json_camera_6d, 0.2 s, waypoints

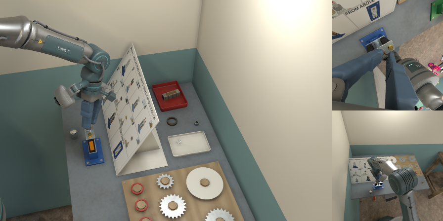R -273 48 1272, -20 86 47, -40 37 -84, 13. Base. Camera 1145, 4 -68 -73
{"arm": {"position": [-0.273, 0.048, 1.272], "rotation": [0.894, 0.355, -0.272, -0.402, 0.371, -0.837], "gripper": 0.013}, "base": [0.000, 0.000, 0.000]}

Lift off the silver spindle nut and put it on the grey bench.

{"arm": {"position": [-0.273, 0.048, 1.270], "rotation": [0.929, 0.299, -0.219, -0.330, 0.395, -0.857], "gripper": 0.010}, "base": [0.000, 0.000, 0.000]}
